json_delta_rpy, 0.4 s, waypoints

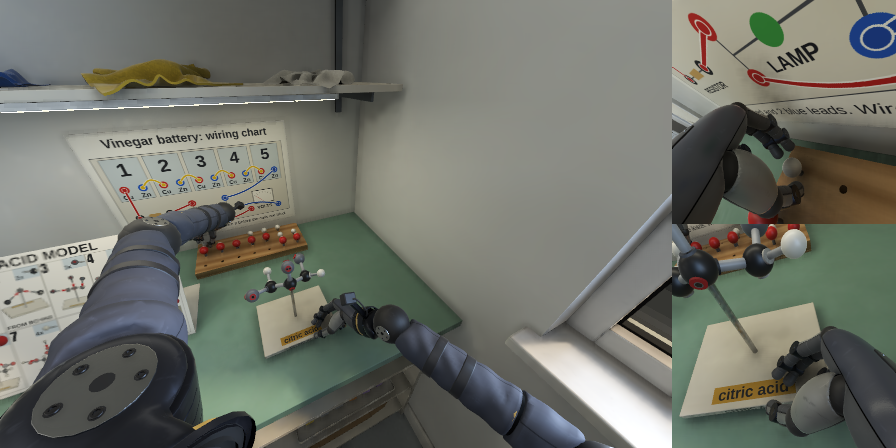R 368 287 36, -55 50 -67, 75 64 -14, 22, tips 15 29 125, 23 65 126, 6 65 125, -10 40 66, -22 39 59. L 378 859 55, -12 23 -97, 24 -94 -26, 33, tips 15 -23 124, 23 -71 126, 6 -71 126, -10 -40 66, -21 -39 59. Base. Head 36 34. Camera 119 50 591, 68 49 -55, 58 -81 0

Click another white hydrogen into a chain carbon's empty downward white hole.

{"right": {"position": {"x": -0.6, "y": -4.4, "z": -22.4}, "rotation": {"roll": -2.6, "pitch": 1.0, "yaw": -0.1}, "grip": 0.32, "thumb": {"thumb_x": 0.0, "thumb_y": -0.2, "thumb_z": 0.0}, "index": {"index_x": 0.0, "index_y": 0.2, "index_z": 0.0}, "middle": {"middle_x": -4.1, "middle_y": 16.9, "middle_z": 6.0}, "ring": {"ring_x": 0.0, "ring_y": 0.0, "ring_z": 0.1}, "little": {"little_x": 0.2, "little_y": 0.0, "little_z": -0.1}}, "left": {"position": {"x": 2.3, "y": 2.3, "z": -6.7}, "rotation": {"roll": -0.1, "pitch": 0.1, "yaw": 0.0}, "grip": 0.29, "thumb": {"thumb_x": 0.0, "thumb_y": -3.5, "thumb_z": 0.0}, "index": {"index_x": 0.0, "index_y": 5.0, "index_z": 0.0}, "middle": {"middle_x": 0.0, "middle_y": 4.0, "middle_z": 0.0}, "ring": {"ring_x": 0.0, "ring_y": 0.1, "ring_z": -0.4}, "little": {"little_x": 0.2, "little_y": 0.0, "little_z": 0.1}}, "head": {"pan": -0.1, "tilt": 0.0}}
